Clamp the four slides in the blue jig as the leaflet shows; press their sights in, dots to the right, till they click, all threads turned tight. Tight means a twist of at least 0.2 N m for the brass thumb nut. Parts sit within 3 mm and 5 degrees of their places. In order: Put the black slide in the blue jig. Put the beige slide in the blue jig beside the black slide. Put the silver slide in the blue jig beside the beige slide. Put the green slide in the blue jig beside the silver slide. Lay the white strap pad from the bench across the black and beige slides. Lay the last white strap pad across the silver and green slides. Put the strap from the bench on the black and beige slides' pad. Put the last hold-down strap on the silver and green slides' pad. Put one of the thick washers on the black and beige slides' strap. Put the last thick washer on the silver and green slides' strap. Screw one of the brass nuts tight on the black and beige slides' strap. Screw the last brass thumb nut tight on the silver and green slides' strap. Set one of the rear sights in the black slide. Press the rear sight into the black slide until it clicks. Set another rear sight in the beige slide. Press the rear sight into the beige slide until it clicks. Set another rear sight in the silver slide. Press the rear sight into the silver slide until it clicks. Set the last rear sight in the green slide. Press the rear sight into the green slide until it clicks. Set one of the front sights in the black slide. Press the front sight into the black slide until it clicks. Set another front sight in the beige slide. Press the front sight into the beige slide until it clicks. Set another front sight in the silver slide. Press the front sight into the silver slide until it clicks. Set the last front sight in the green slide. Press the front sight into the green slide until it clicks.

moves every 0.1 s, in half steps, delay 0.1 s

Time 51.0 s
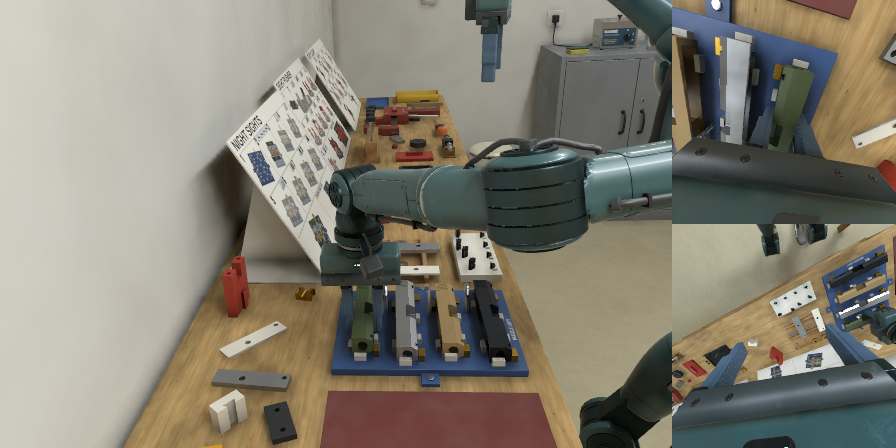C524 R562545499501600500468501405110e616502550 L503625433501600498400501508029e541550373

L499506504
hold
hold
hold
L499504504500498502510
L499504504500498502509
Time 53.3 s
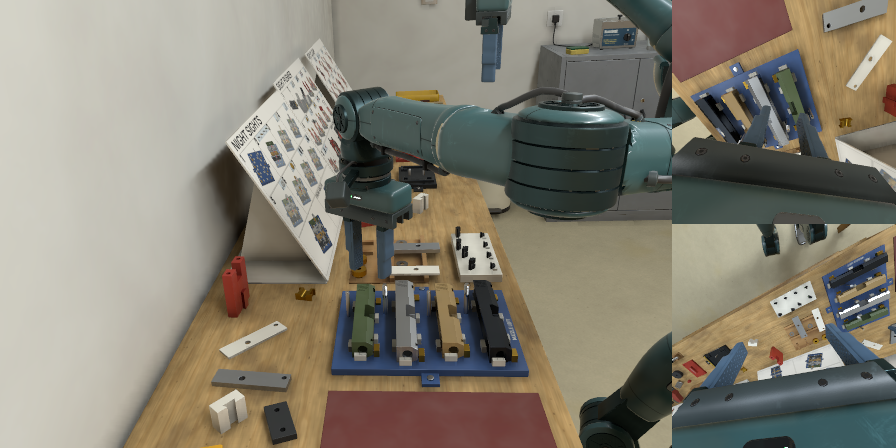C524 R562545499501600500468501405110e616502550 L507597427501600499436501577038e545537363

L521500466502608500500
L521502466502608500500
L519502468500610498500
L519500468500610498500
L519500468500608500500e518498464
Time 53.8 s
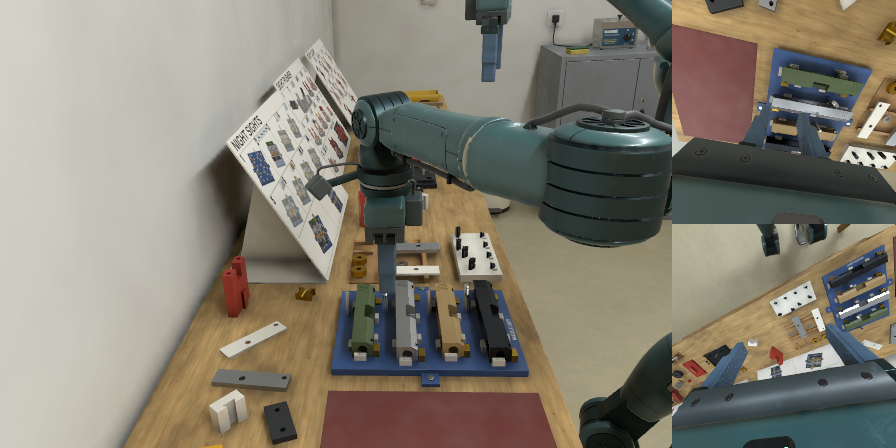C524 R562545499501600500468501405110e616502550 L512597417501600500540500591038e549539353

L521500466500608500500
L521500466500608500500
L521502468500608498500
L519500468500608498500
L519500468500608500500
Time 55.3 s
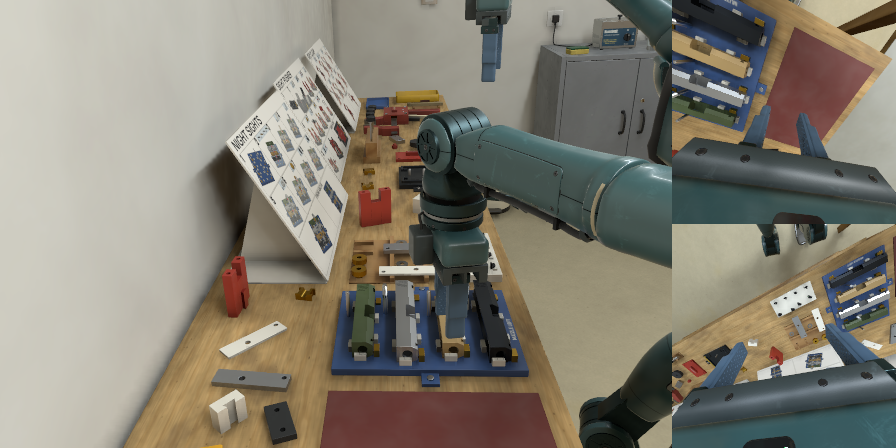C524 R562545499501600500468501405110e616502549 L527597393500600500496500400038e567542329

L503500491500528500500
hold
hold
hold
B500498495
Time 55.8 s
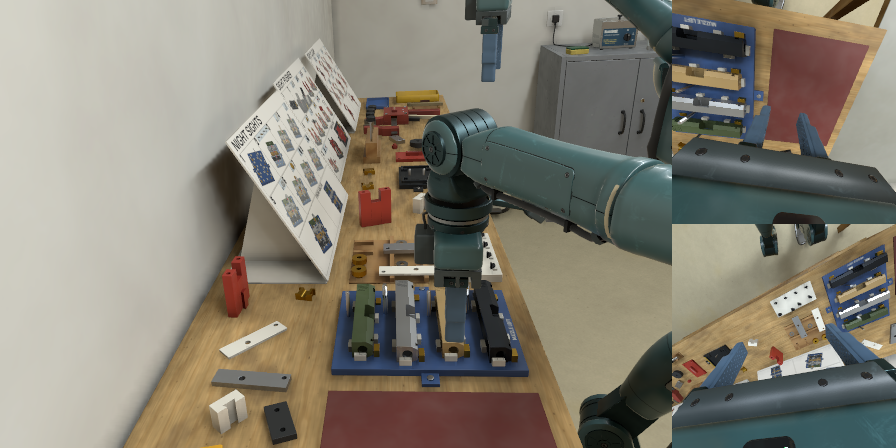C524 R562545499501600500468501405110e616503549 L527597392500600500484500401038e568542328

B503492482
B506483464
L501500506 B508476448
B509473441
B509474442
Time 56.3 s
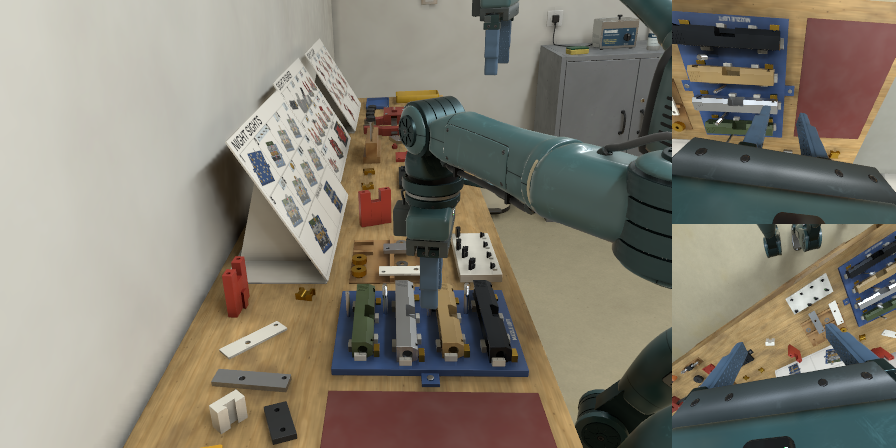C524 R571545520501600500455501411110e632503562 L522597419500600500470500405038e554542350

B508478451
B505485467
B502493486
hold
hold
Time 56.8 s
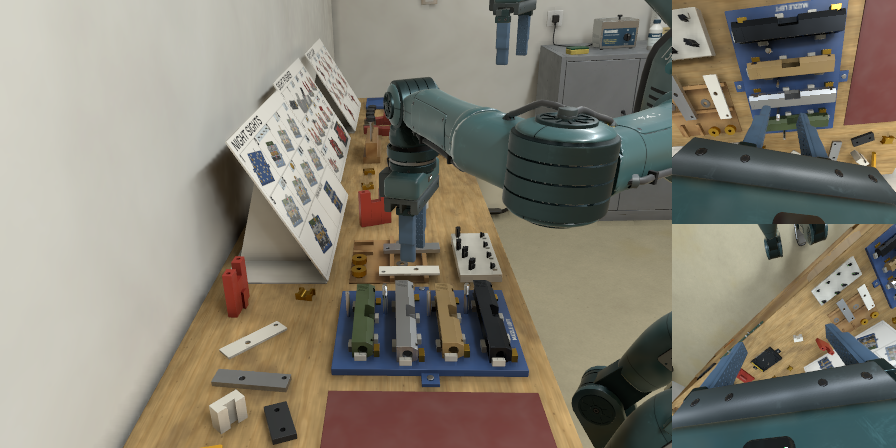C524 R580545535501600500446501416110e645503571 L521597439500600500461500408038e545542368

hold
hold
hold
hold
L474500500497484505500
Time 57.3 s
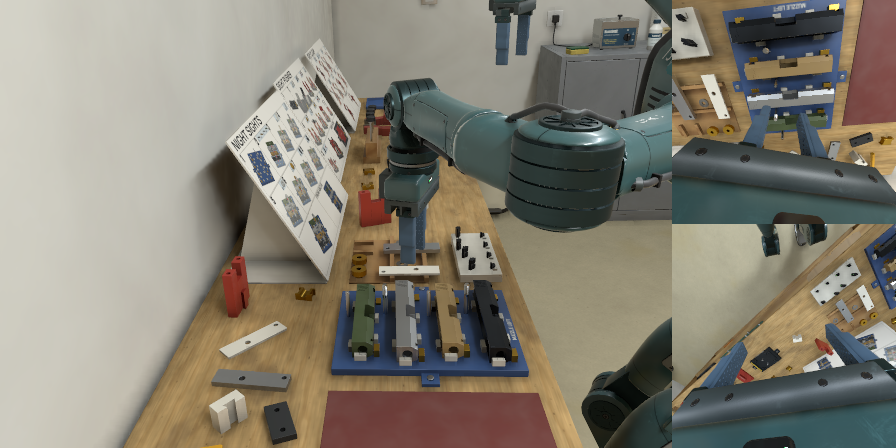C524 R580545534501600500446501416110e645503570 L521597439500600500461500408038e545542368

L442500504493464509500
L404502508491442518500
L376502509490426524500
L360502510491416530500
L356502511494414534500e466490577
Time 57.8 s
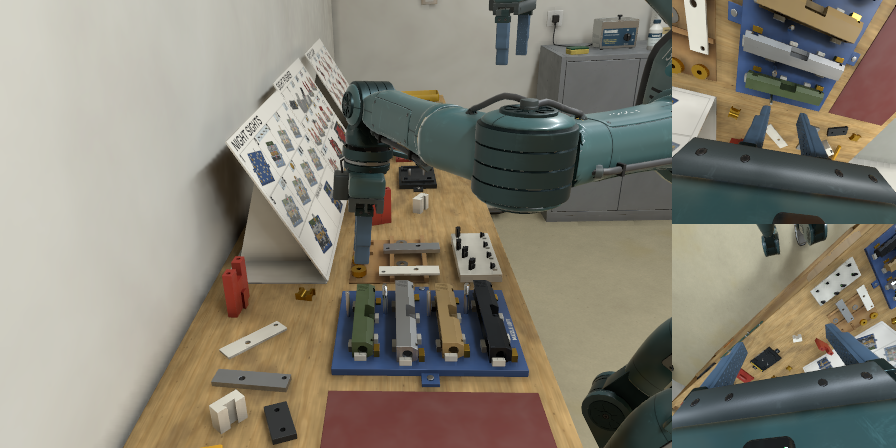C524 R580545535501600500446501416110e645503571 L491598441485598486524490403038e537541381

L368512509498424535500
L388524507499436533500
L421544503500454524500
L450556503501472518500
L476568502502488510500
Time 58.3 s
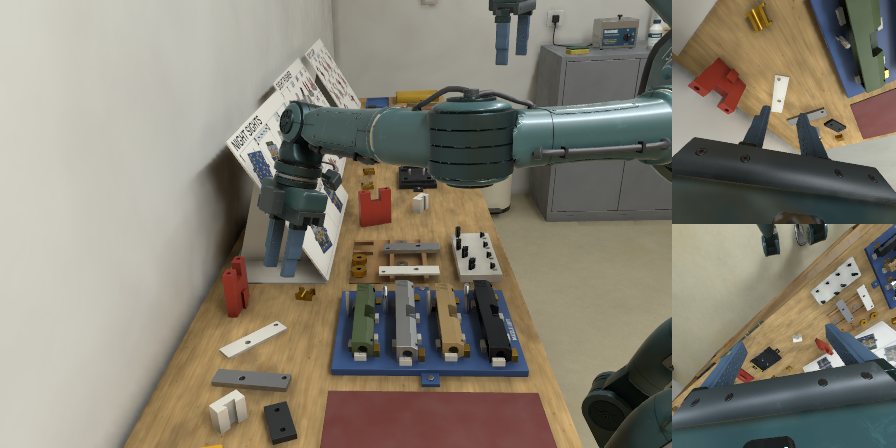C524 R580545535501600500446501416110e645503571 L469608442473593475565498424038e532544398

L492572501501496504500
L500564500
L500552500
L500530500
hold
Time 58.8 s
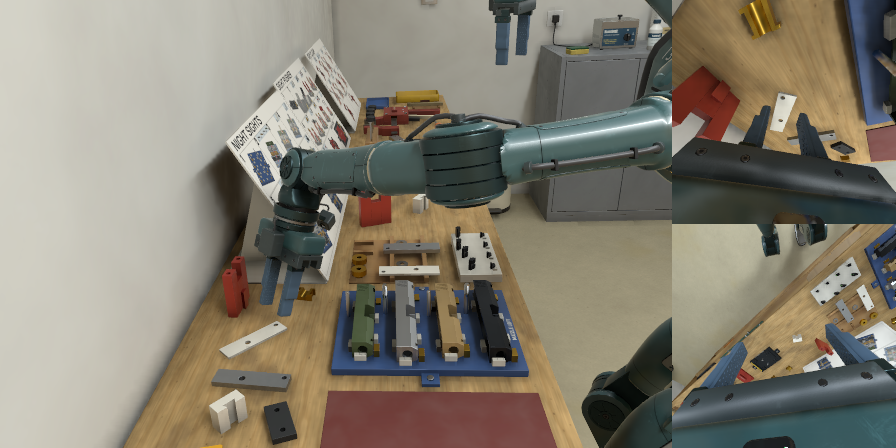C524 R580545535501600500446501416110e645503571 L469621442472593475566499424038e531550400

hold
hold
hold
L500514500
L500528500502500502500
L500532500
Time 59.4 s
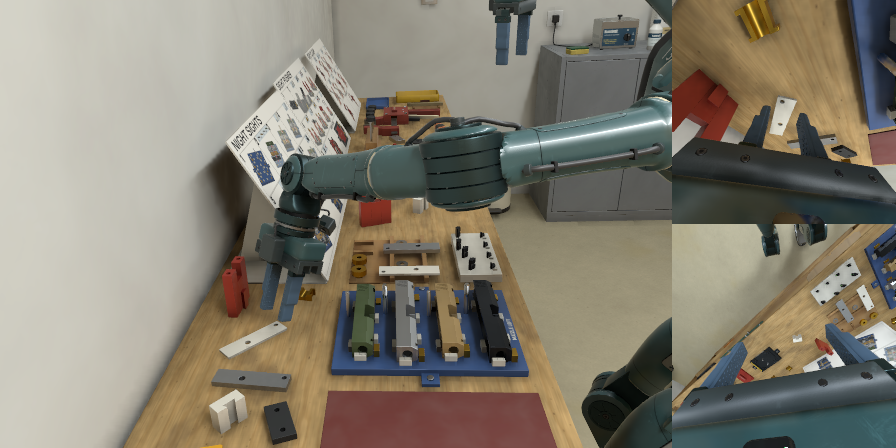C524 R580545535501600500446501416110e645503571 L469624442472593475565500424038e531551400

L500526500
L500516500
hold
hold
L500500500500500500462
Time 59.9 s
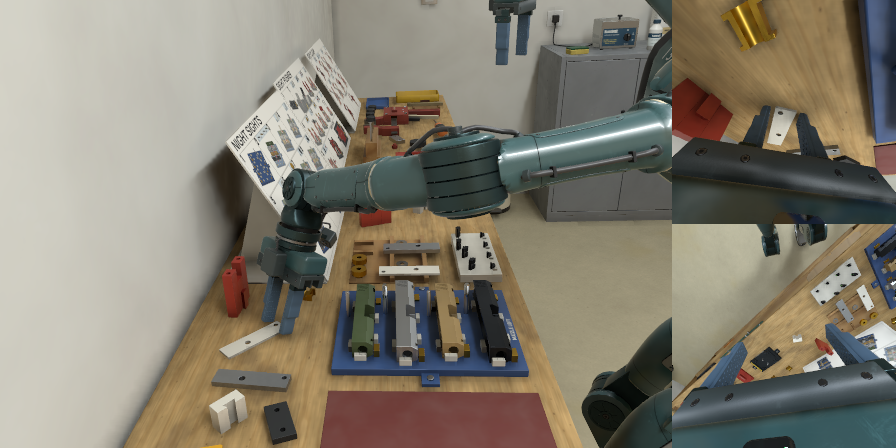C524 R580545535501600500446501416110e645503571 L469628442472593475565500424038e531553401

hold
hold
hold
hold
hold
L500476502
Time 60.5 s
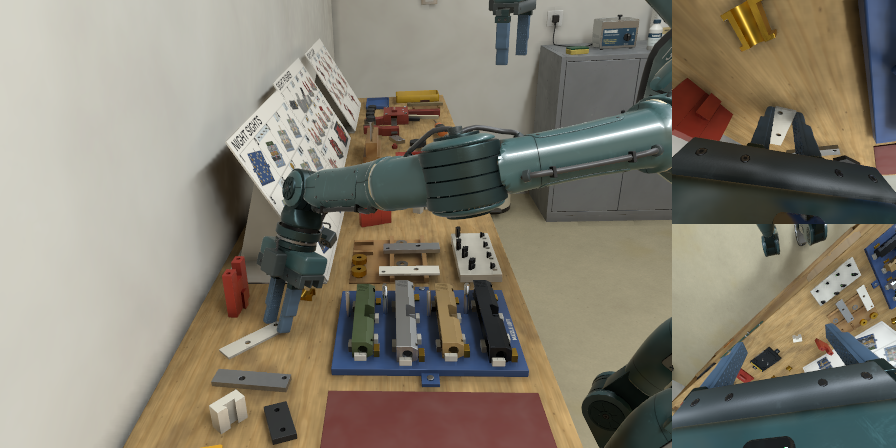C524 R580545535501600500446501416110e645503571 L469627442472593475566500424027e531553401

L502450502502498500500
L512424500506488499500
L528414497512470498500
L555430499519442495500
L577458501523416492500
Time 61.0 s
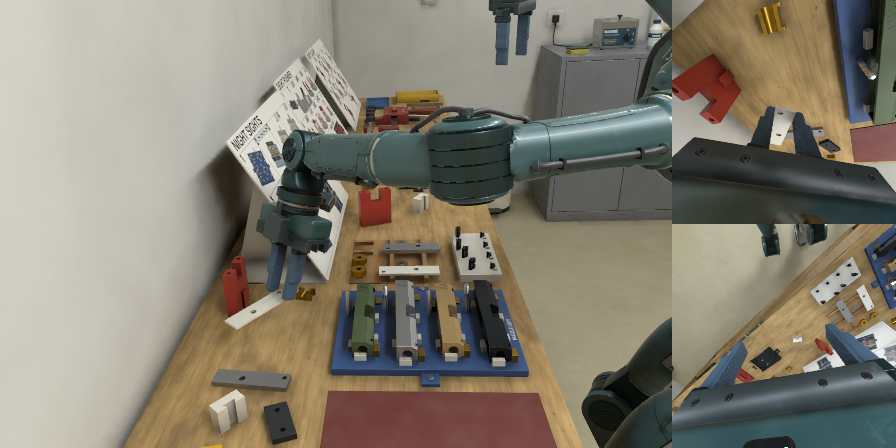C524 R580545535501600500446501416110e645503571 L477609442480596479586506449027e532546395

L587484501523402490500e507494468
L589498501520398488500e509498468
L593502500514396487500e509504470
L593504500509396484500e509508470
L593502500503396483500e511506470
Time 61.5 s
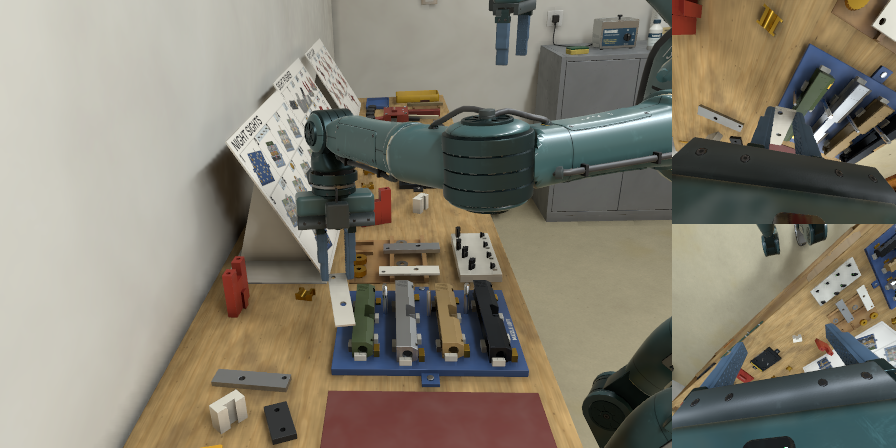C524 R580545535501600500446501416110e645503571 L498608443504599486595500530027e535546386

L591502501499398482500e511502470
L592502503492398479500
L590502503488400478500
L583502500484410478500
L569506500482424481500
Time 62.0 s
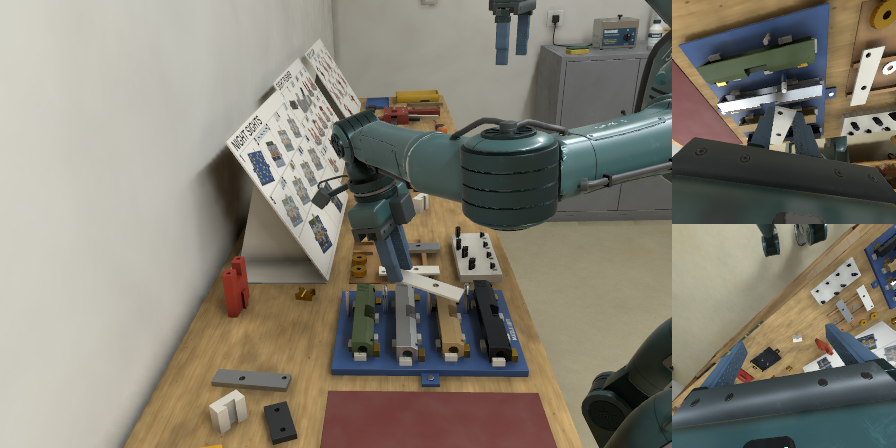C524 R580545535501600500446501416110e645503571 L523608443532595495528495596027e538547379

L549516502487446484500
L529522501492470491500
L512516500495488497500
L504506499498496498500
hold
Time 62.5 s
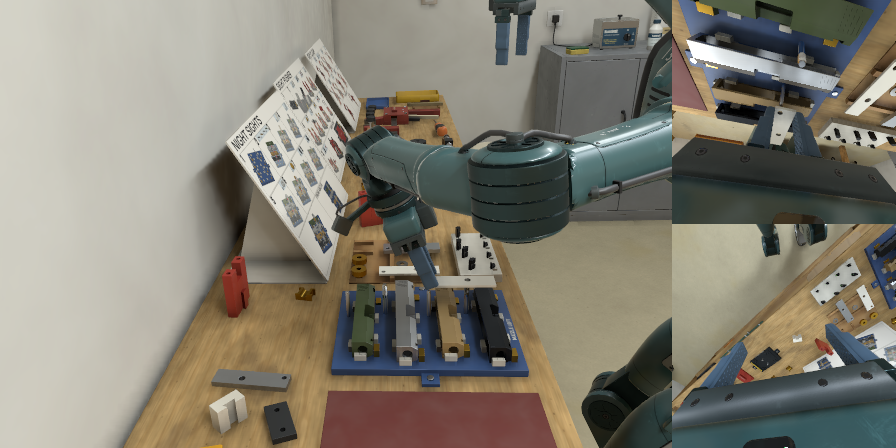C524 R580545535501600500446501416110e645503571 L529611444538592497508500600027e539549377

hold
L498508500
L500516498
L500520498
L500520500
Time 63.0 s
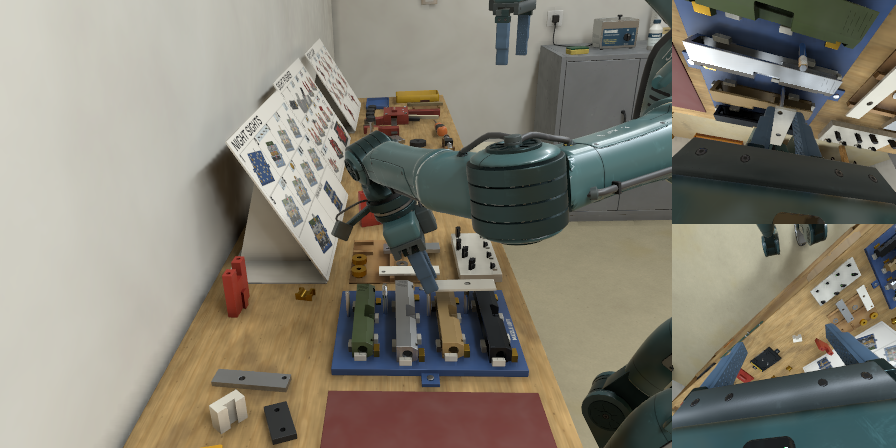C524 R580545535501600500446501416110e645503571 L529614443538592497507500600027e539550377

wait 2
L500500500
hold
L500502500
L500510500
L500518500
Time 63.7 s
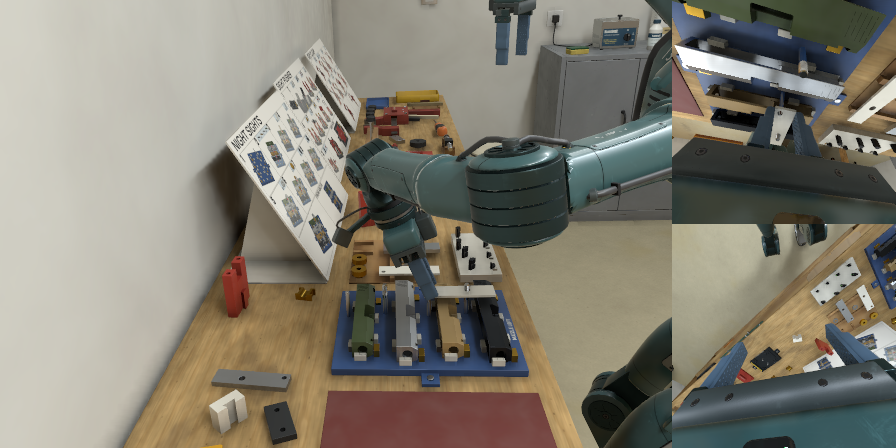C524 R580545535501600500446501416110e645503571 L529616443538592497508500600027e539550378

L500514500
L500506500500500500510
L500502500500500500509
hold
hold
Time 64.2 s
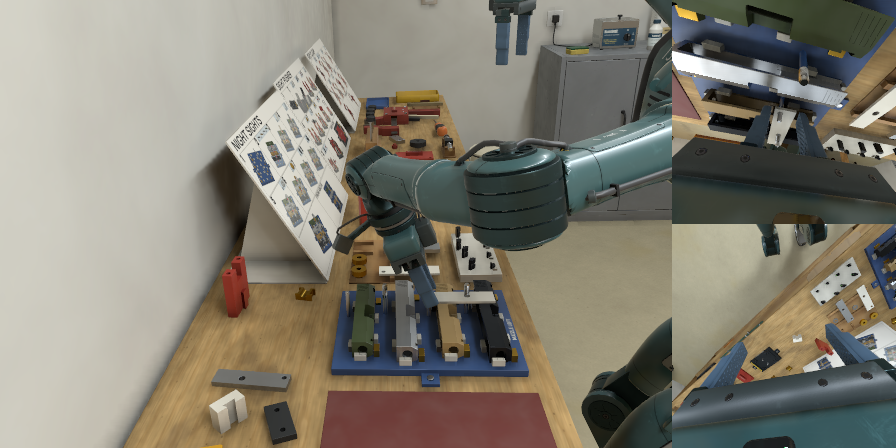C524 R580545535501600500446501416110e645503571 L529618443538592497508500600036e539551378

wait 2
L500474500
L501450504
L498436525501500508500
L497440551503500516500
L495462590503500530500e471478558
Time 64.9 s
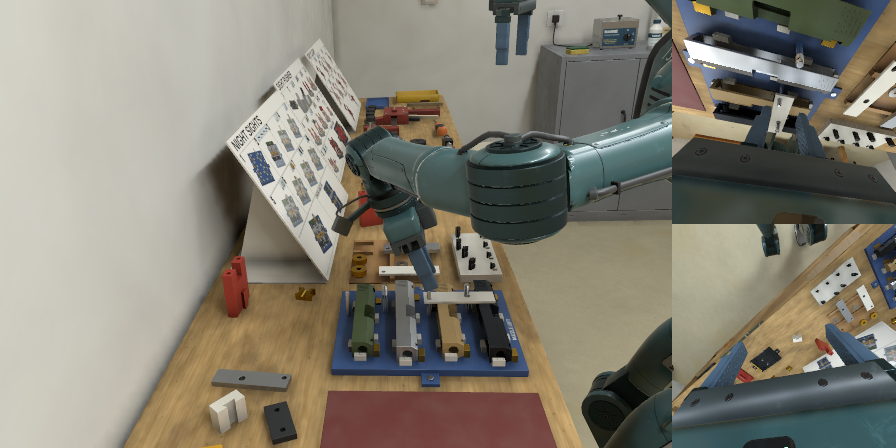C524 R580545534501600500446501416110e645503571 L528608447534594498508499600036e538548380

L494488619502500538500e466482585
L494506619502500538500e469488593
L493520603504500534500e478498583
L494538570504500524500e486508561
L497554539502500514500
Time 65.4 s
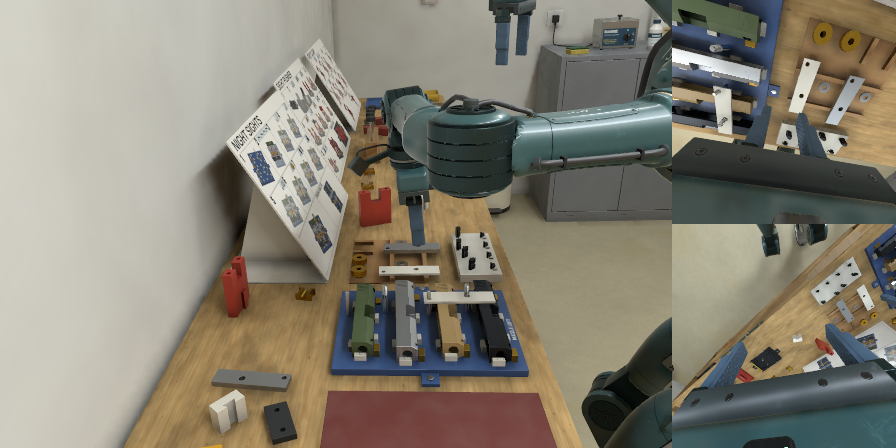C524 R580545535501600500446501416110e645503571 L527607475504600500508500600036e531546401

L497556517
L499548504500500502500
L500528500
hold
L500502500
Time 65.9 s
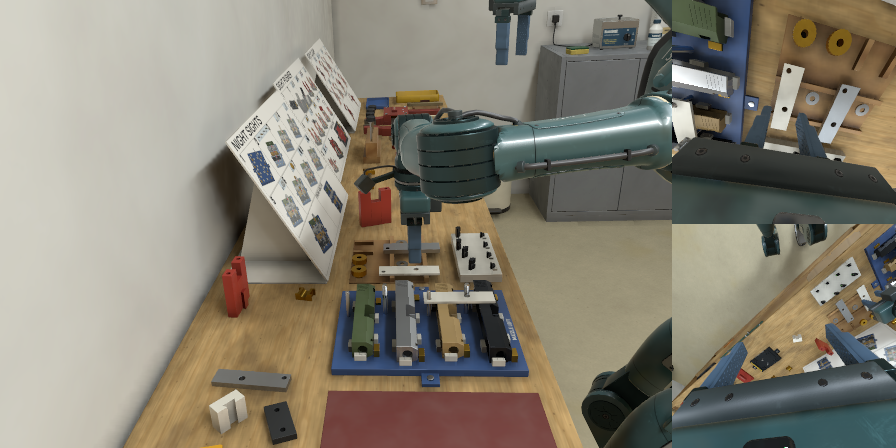C524 R580545535501600500446501416110e645503571 L527618478500600500508500600036e531550404

hold
hold
hold
L500514500
L500530500
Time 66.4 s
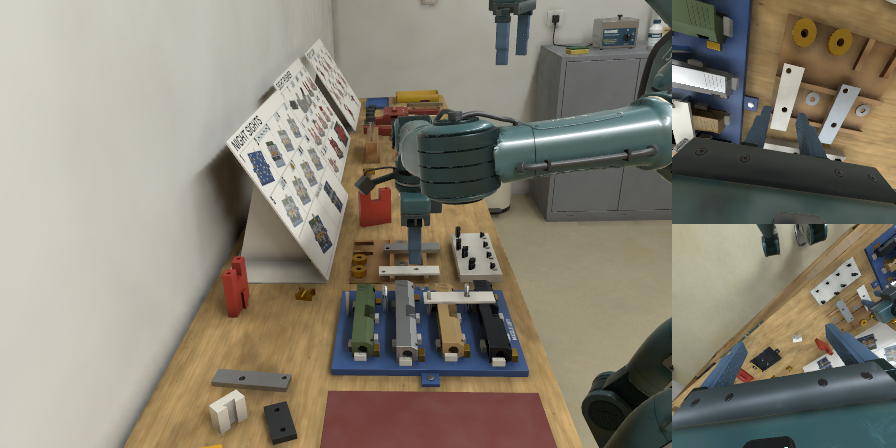C524 R580545535501600500446501416110e645503571 L527619478500600500508500600036e531550404

L500536498
L500528498
L502516500500500502500
hold
L500500500
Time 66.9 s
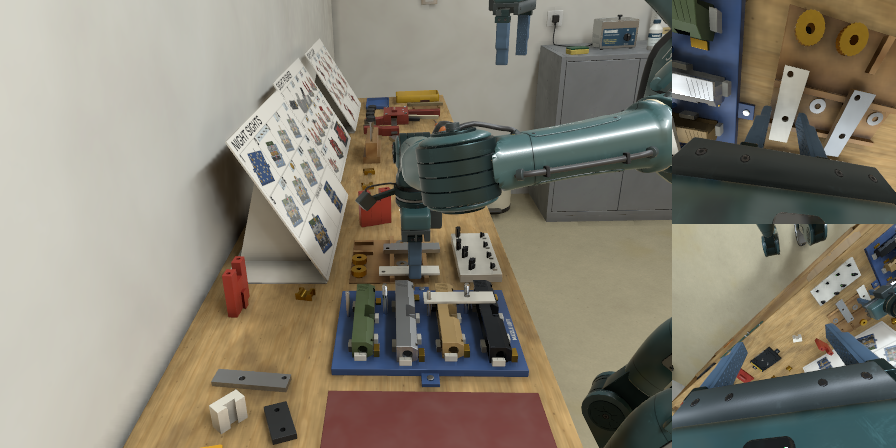C524 R580545535501600500446501416110e645503571 L527625478500600500508500600036e531553404

hold
L500500500500500500464
L500500500
hold
hold
hold
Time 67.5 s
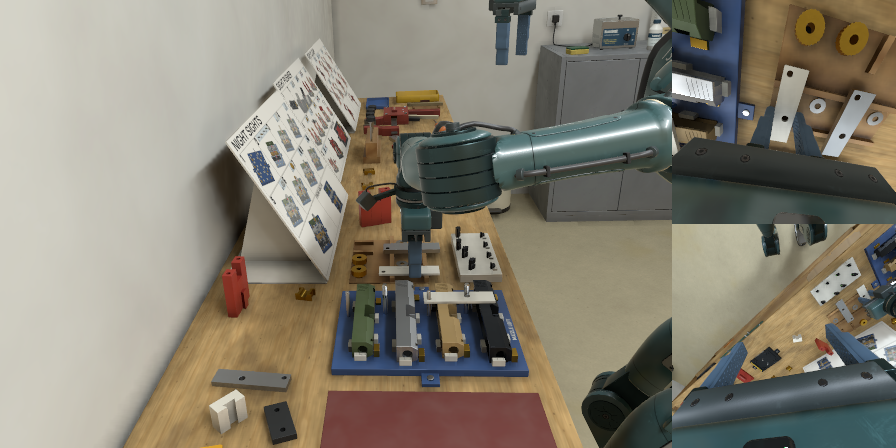C524 R580545535501600500446501416110e645503571 L527626478500600500508500600027e531553404

hold
L500476500
L497452494
L488432476
L475430449
L460450420
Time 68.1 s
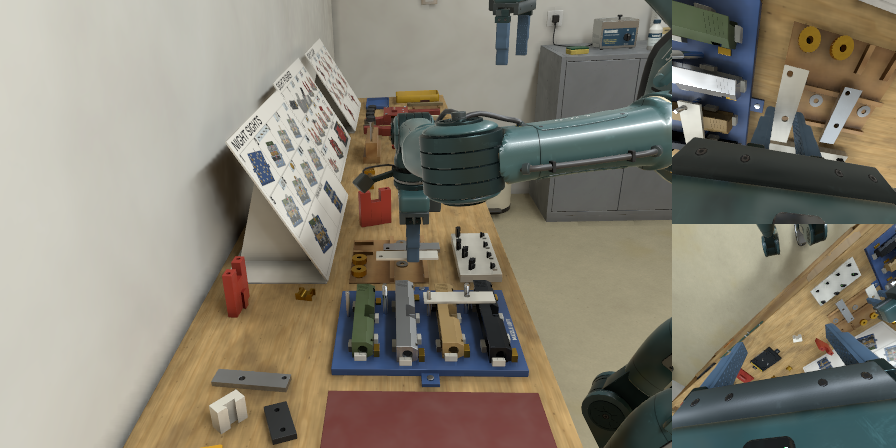C524 R580545535501600500446501416110e645503571 L524613473499600500508500600027e532548398

L450480397e525488408
L447496393e531494409
L451502405e530498426
L464506431e524500451
L478510457e513500471
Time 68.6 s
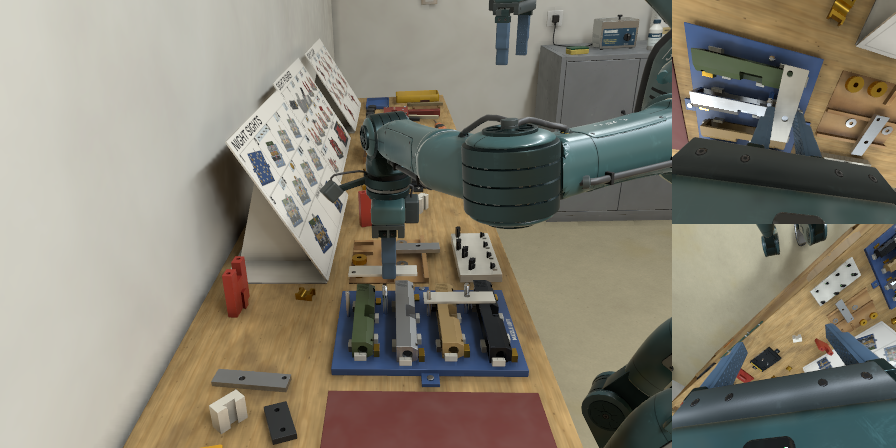C524 R580545534501600500446501416110e645503571 L512610447500600501508499600027e539546377

L490508479
hold
hold
hold
L500508500
L500518500
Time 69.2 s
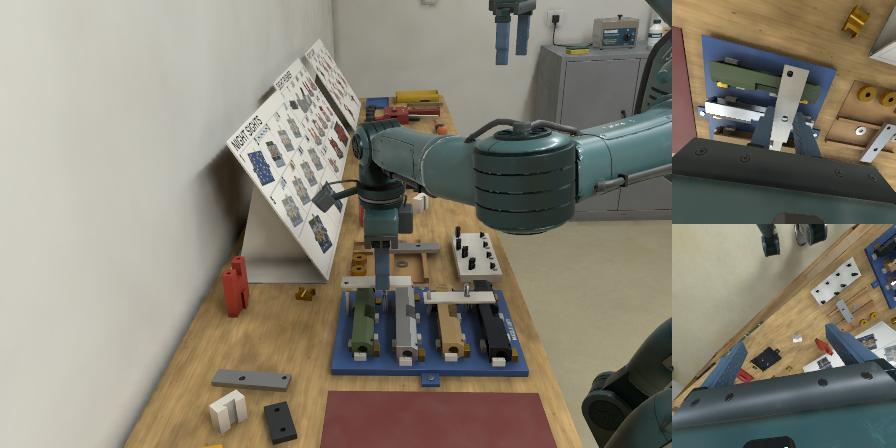C524 R580545535501600500446501416110e645503571 L510612445499600500508500600027e540546376

L502522500
L500518500
L500510500
hold
hold
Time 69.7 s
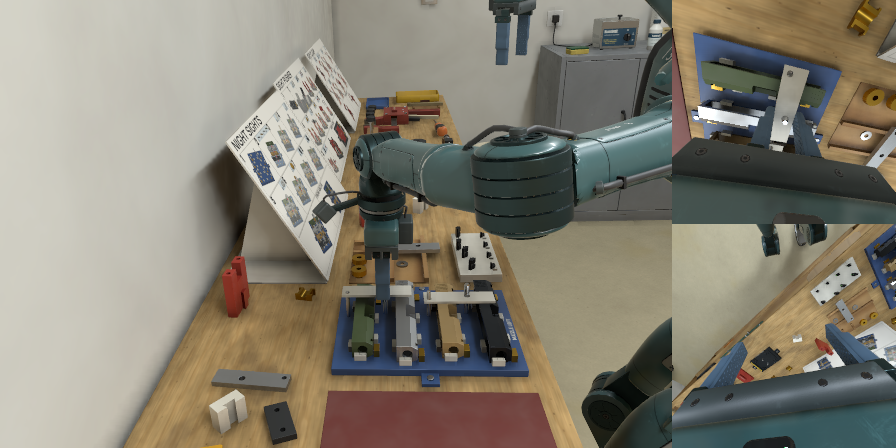C524 R580545535501600500446501416110e645503571 L510616445499600500508500600027e540547376

hold
L500512500
L500520500
L500516500
L500504500500500500510
L500500500500500500509
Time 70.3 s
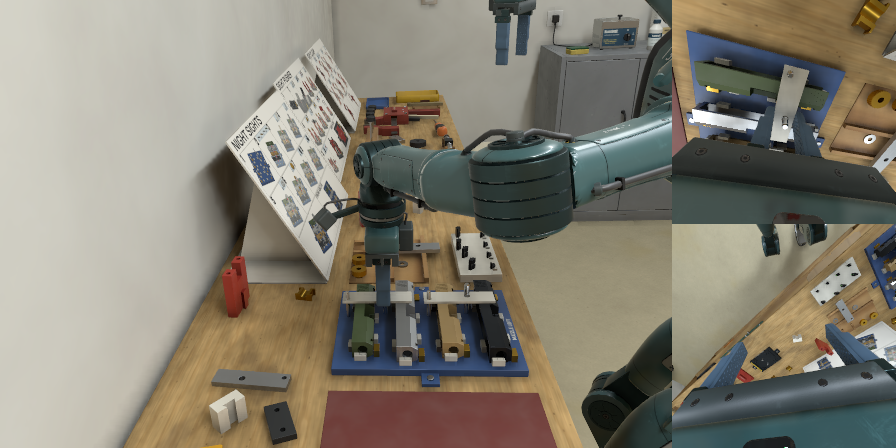C524 R580545535501600500446501416110e645503571 L511619445500600500508500600028e539548376

hold
hold
hold
hold
L500476500
L498452498
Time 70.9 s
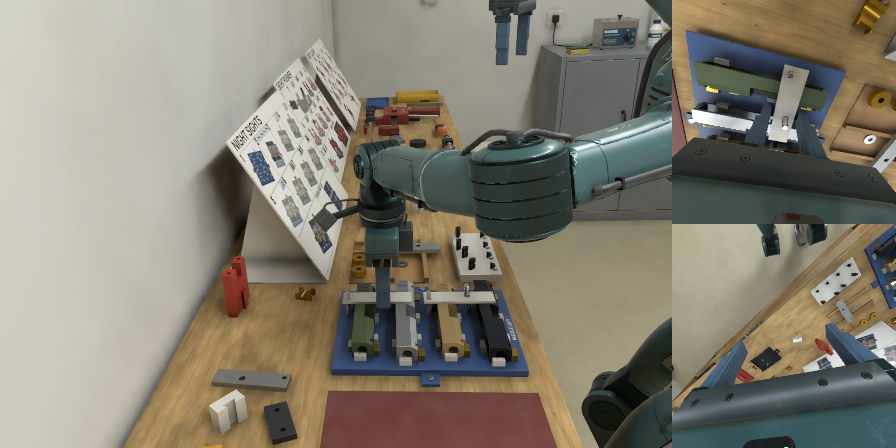C524 R580545535501600500446501416110e645503571 L511617445500600500508500600036e540548376

L479434485
L456432469500502500500
L426456448500506500500
L403484431500508500500
L393500423500506498500
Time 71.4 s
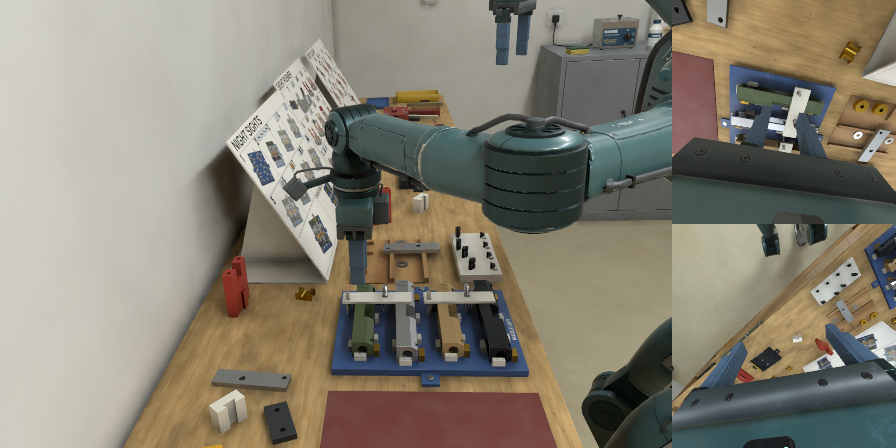C524 R580545535501600500446501416110e645503571 L496604434500600500512500599036e541545374

L389502422500506500500e493498515
L389504424498506502500e486494527
L394508427498506502500
L413520440498506502500
L435534454
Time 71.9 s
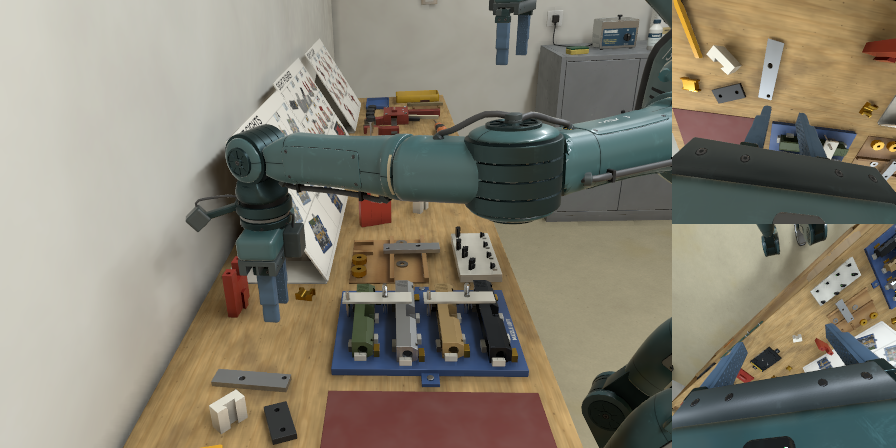C524 R580545535501600500446501416110e645503571 L468607413500600500517500599036e537545382

L461550474500504502500
L480562489
L491562497
L498548498
L500528500498500500500
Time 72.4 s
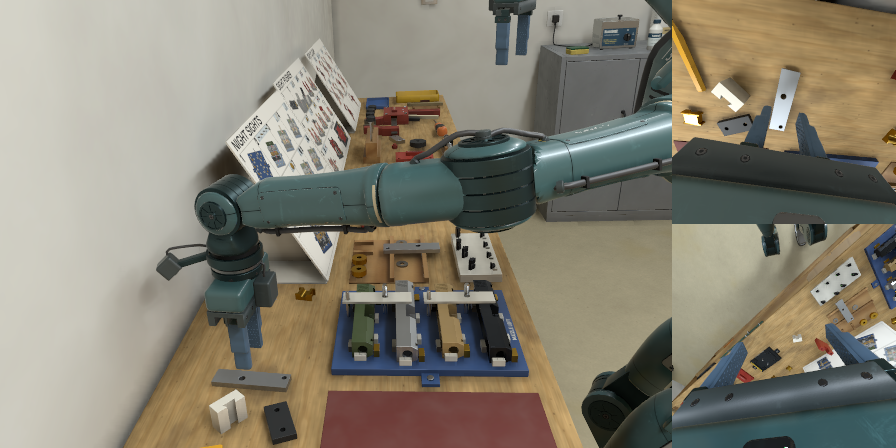C524 R580545535501600500446501416110e645503571 L464621410500600500518500598036e535551387

hold
hold
hold
hold
hold
L500516498
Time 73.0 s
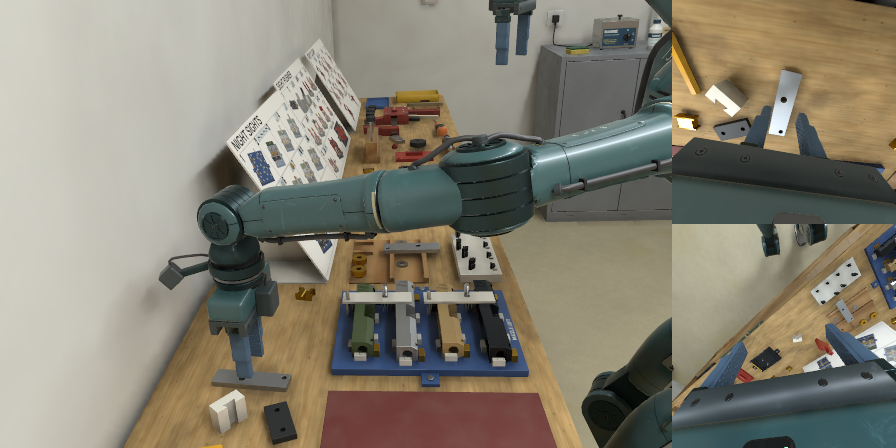C524 R580545535501600500446501416110e645503571 L464622410500600499519501598036e534552388

L499532496
L500536498
L500528500
L500516500
L500506500
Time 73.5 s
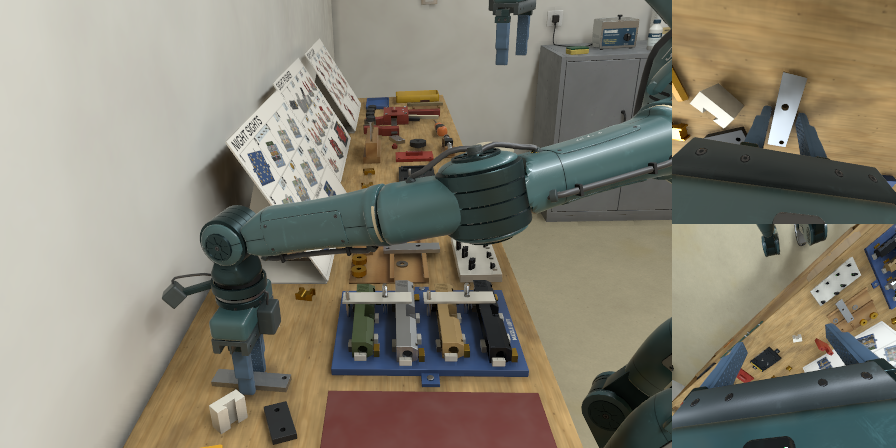C524 R580545535501600500446501416110e645503571 L464629410500600499519500598036e534555390

hold
L500500500500500500464
hold
hold
hold
hold
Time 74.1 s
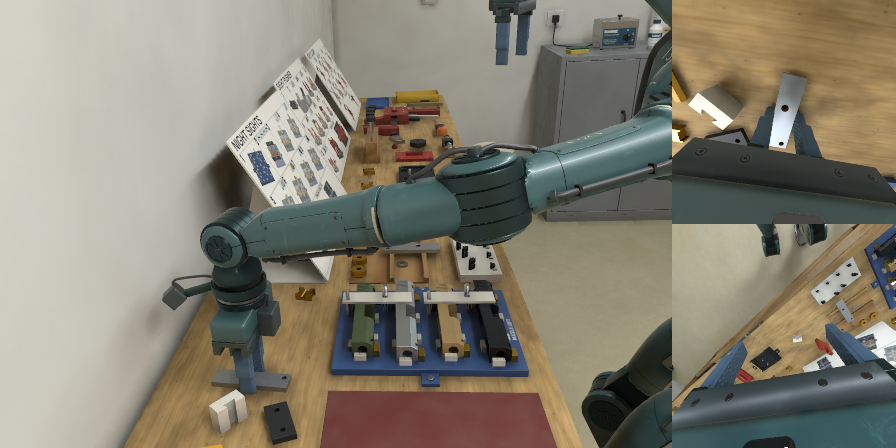C524 R580545535501600500446501416110e645503571 L464629410500600500518500598027e534555390

hold
L500476500
L504446501500502500500
L515418506500516500500
L532408511500534500500
L559426522500566500500
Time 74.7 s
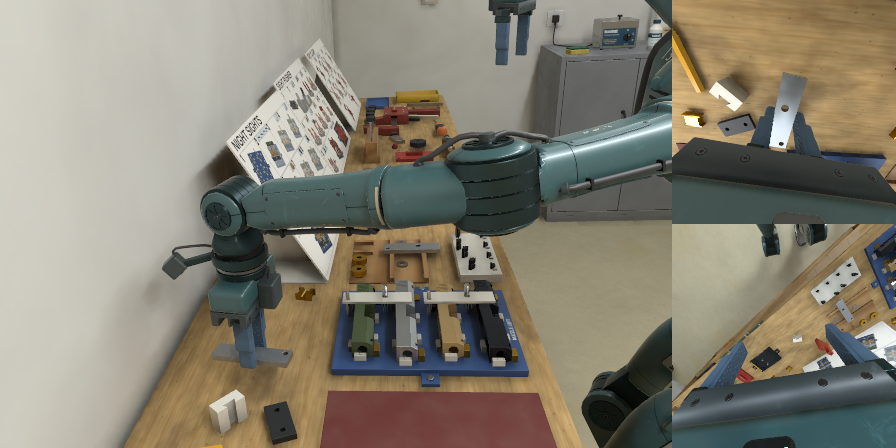C524 R580545535501600500446501416110e645503571 L467613411499600500530501595027e536548383

L583456534500594498500
L594482541500608498500
L597494542500612498500
L599500542500614498500e524494461
L599502542500614498500
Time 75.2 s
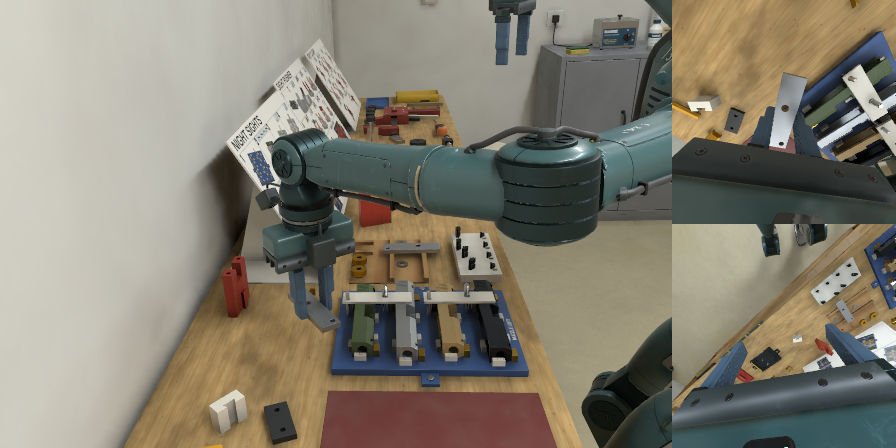C524 R580545535501600500446501416110e645502571 L491607422499600499595501530027e544546369

L599502542502614498500
L599502542500614498500
L596500540500614498500
L596500540500614498500
L596502540500612498500
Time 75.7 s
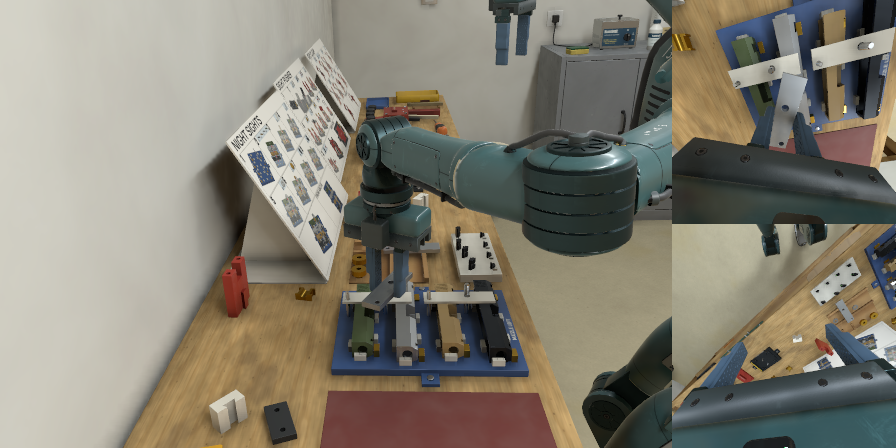C524 R580545535501600500446501416110e645502571 L519607434499600500566500425027e548546364

Re500500498 L594502541500610498500e493496507
L586504538500602498500e488496514
L572508532500586500500e487500517
L550518522500558500500e490504512
L531524513500534498500e491504510
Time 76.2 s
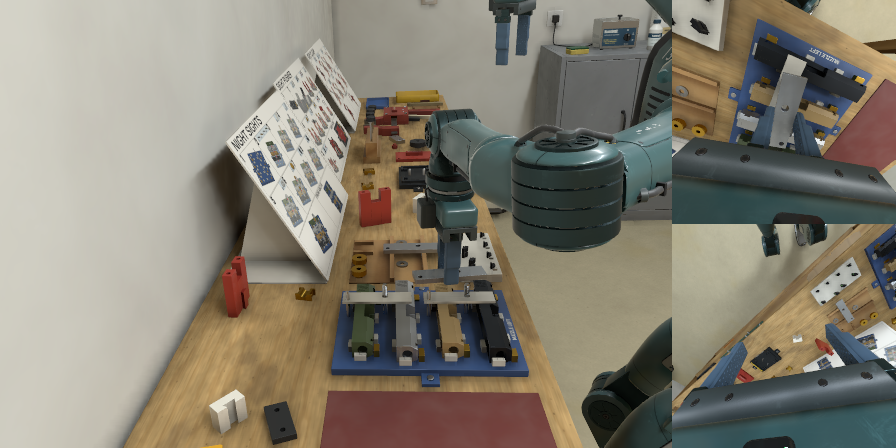C524 R580545535501600500446501416110e645503570 L537609442499600500498500400027e545546367

L513518504500514498500
hold
hold
L500500500500500500500
hold
L500508500
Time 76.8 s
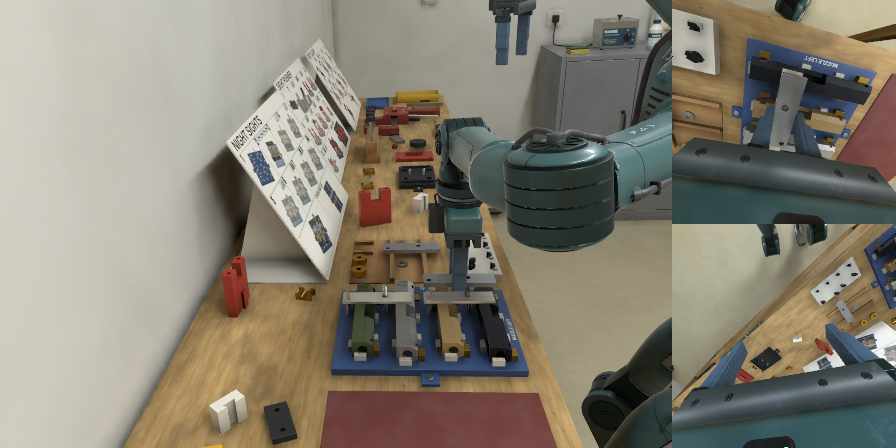C524 R580545535501600500446501416110e645503570 L538611443500600500492500400027e545547368

L500516500
L500520500
L500518502
L500510502
hold
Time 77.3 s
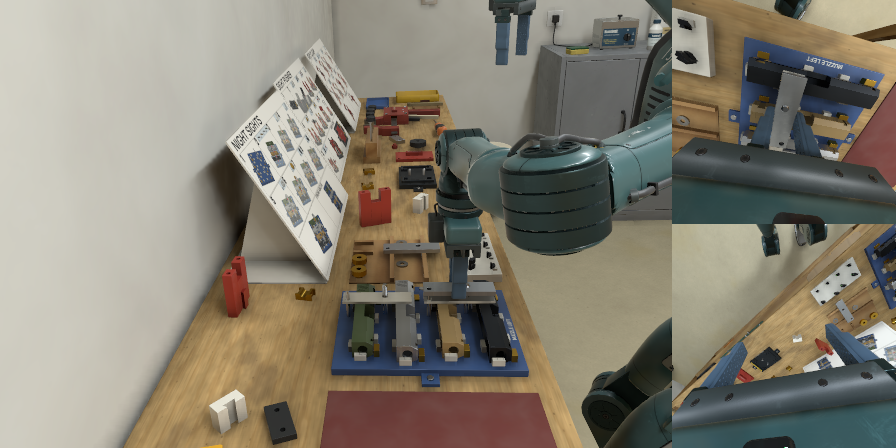C524 R580545535501600500446501416110e645503570 L538616443500600500492500400027e544548369

L500500498
hold
L500500500
L500506500
L500512500
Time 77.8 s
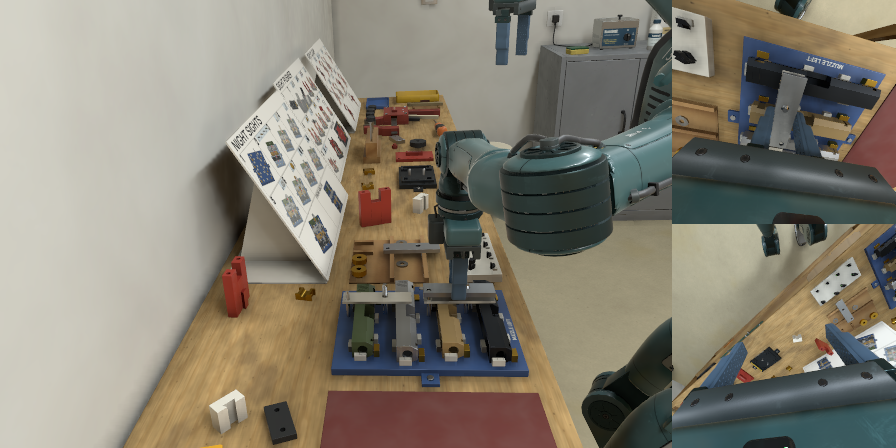C524 R580545535501600500446501416110e645503570 L538616443500600500492500400027e544548368

hold
L500502500500500500510
L500500500500500500509
hold
hold
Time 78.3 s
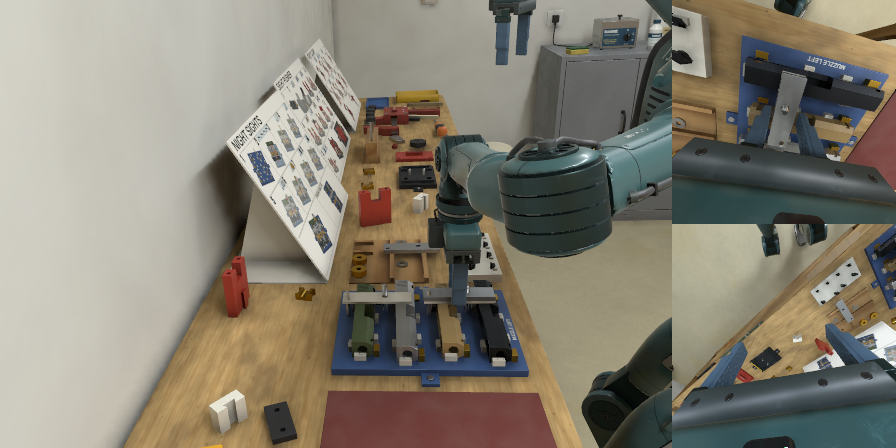C524 R580545535501600500446501416110e645503570 L538617442500600500492500400036e544548369

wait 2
L500476500
L500450500
L496422499500502500500
L487412496500508500500
L453430488500526500500
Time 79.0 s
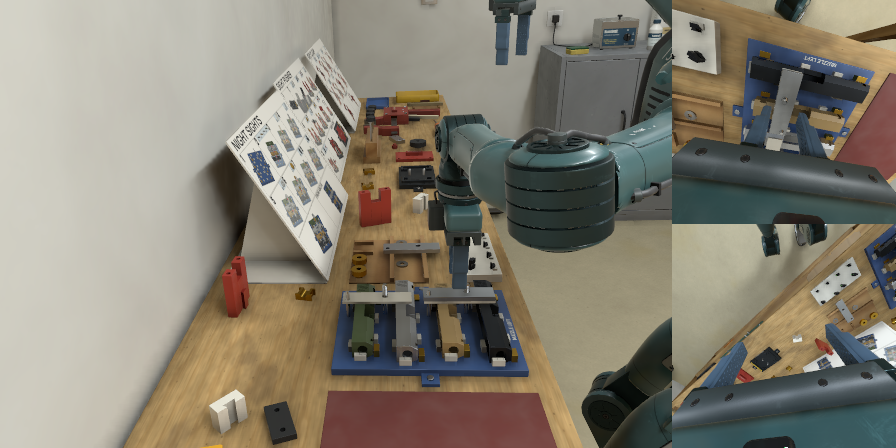C524 R580545535501600500446501416110e645503570 L537603442499600500489500401036e545545367

L421458479500542498500
L423484477500542498500
L446496483500530500500
L472500491498516502500
hold
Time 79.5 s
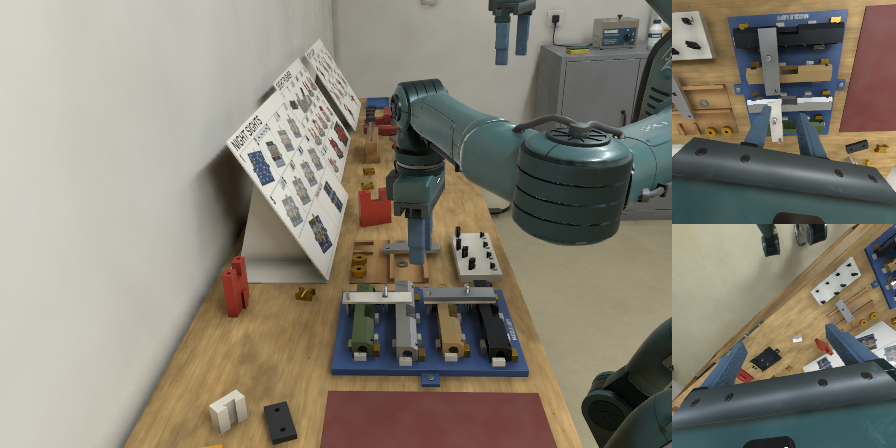C524 R580545535501600500446501416110e645503570 L522597438501600501462501408036e546544366

hold
L500500500500500500500
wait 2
B500500501
B501497505
B503491514
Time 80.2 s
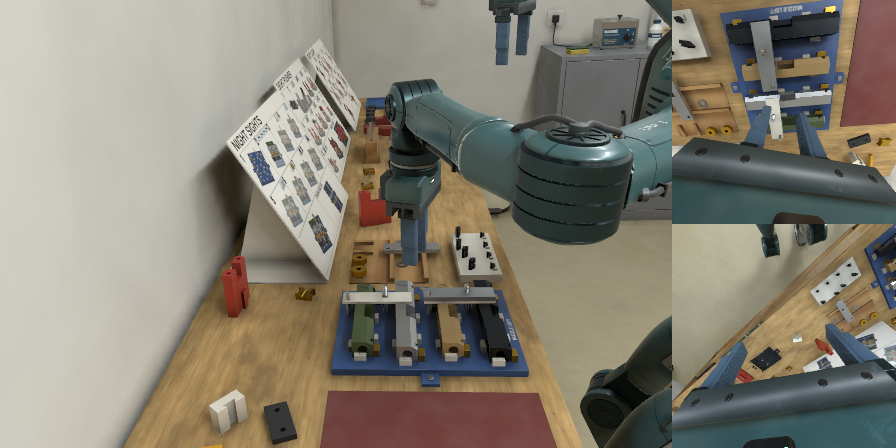C524 R580545534501600500446501416110e644503571 L522597437500600500461500408036e547544366

L500500502 B506483524
B508477533
B510472540
B512469545
B513467549
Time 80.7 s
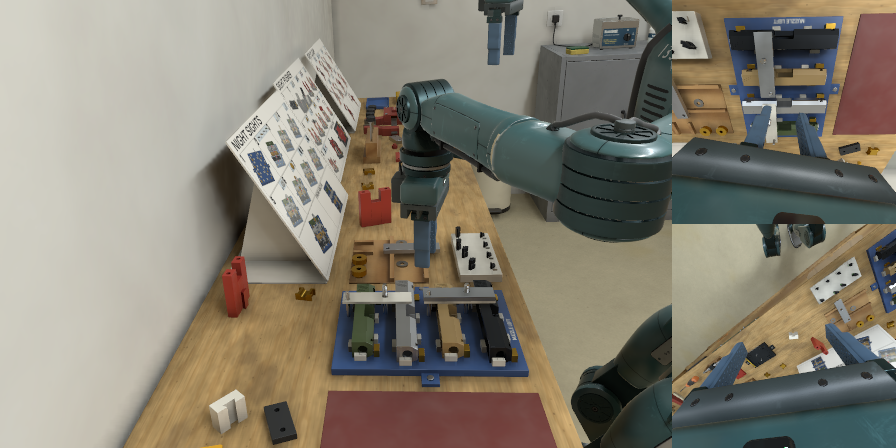C524 R574545538501600500456501410110e632503582 L527597435500600500472500404036e561544367

B513467549
B512467548
B512469545
B510473540
B508478532
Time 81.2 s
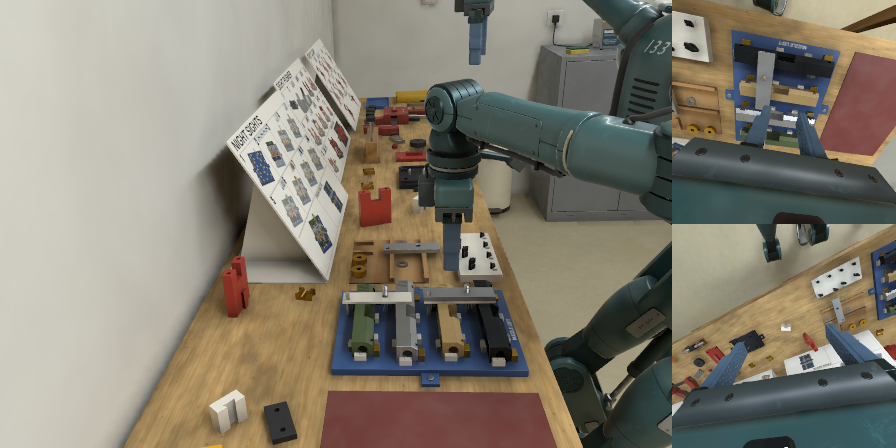C524 R564545542501600500472501404110e613502596 L535597432500600500489500401036e581544371

B506484523
B503491514
hold
hold
hold
